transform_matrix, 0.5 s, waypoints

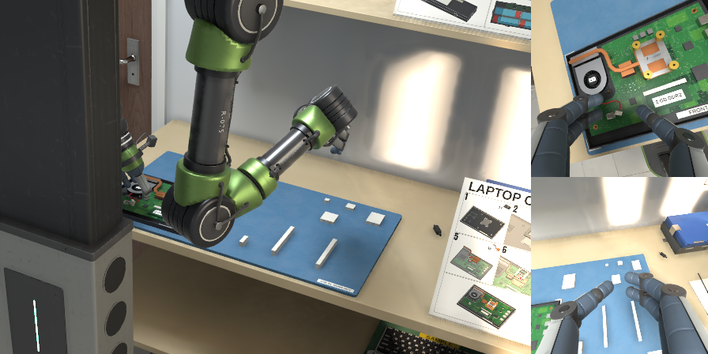R 492 -278 1121, 73 -8 -68, -8 -100 3, 15, tips 0 -17 146, 12 16 146, -12 15 147. L 403 167 918, 42 4 -91, -39 -90 -22, 46, tips 0 32 145, 12 -31 147, -12 -31 146. Base. Camera -997 -737 1854, 82 33 -47, 41 -91 7
right matrix: 0.683 -0.079 0.726 0.492 -0.031 -0.996 -0.078 -0.278 0.729 0.031 -0.683 1.121; gripper: 0.015; thumb: 0.000 -0.017 0.146; index: 0.012 0.016 0.146; middle: -0.012 0.015 0.147
left matrix: 0.819 -0.389 0.421 0.403 -0.444 -0.895 0.038 0.167 0.363 -0.218 -0.906 0.918; gripper: 0.046; thumb: 0.000 0.032 0.145; index: 0.012 -0.031 0.147; middle: -0.012 -0.031 0.146
base: 0.000 0.000 0.000

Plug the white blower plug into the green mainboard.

right matrix: 0.683 -0.079 0.726 0.493 -0.032 -0.996 -0.078 -0.278 0.729 0.030 -0.683 1.121; thumb: 0.000 -0.016 0.146; index: 0.012 0.015 0.147; middle: -0.012 0.016 0.147
left matrix: 0.318 -0.815 0.485 0.402 -0.945 -0.315 0.091 0.168 0.078 -0.487 -0.870 0.917; gripper: 0.026; thumb: 0.000 0.021 0.145; index: 0.012 -0.019 0.147; middle: -0.012 -0.019 0.147
